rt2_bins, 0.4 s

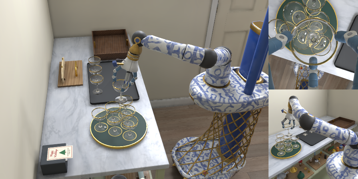R 650 86 255, 33 7 -94, -25 -95 -16, 71, tips 0 -49 147, 43 26 146, -27 16 146. Camera 923 1262 1135, -22 -77 -60, -96 26 1

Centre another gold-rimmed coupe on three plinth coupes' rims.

0 132 181 119 128 128 131 154 128 128 128 128 128 128 128 128 128
